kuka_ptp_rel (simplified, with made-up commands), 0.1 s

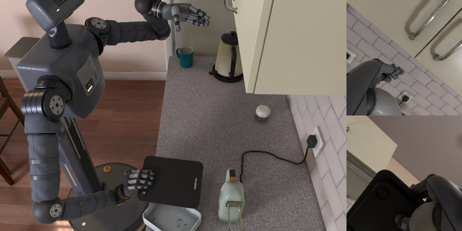R joints 12 49 -74 91 -117 -105 141, 418 -259 90, 96 3 29, -29 -5 96, 9, tips 15 38 124, 20 64 125, 4 60 125, -13 58 121, -27 59 109. L joints 63 43 -21 139 39 -89 124, 497 149 485, 61 -77 -19, -79 -61 -5, 96, tips 15 12 123, 21 -106 124, 4 -106 125, -13 -107 122, -28 -104 102. Torso joints 778. Camera 641 -809 1014, -16 68 -72, 98 20 -4

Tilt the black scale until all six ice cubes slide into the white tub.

R: PTP_REL {A1 -0.51, A2 -0.22, A3 0.87, A4 0.32, A5 0.16, A6 0.19, A7 0.51}
R: GRIP(0.0)
L: PTP_REL {A1 -0.03, A2 -0.01, A3 -0.02, A4 -0.06, A5 -0.03, A6 0.06, A7 -0.03}
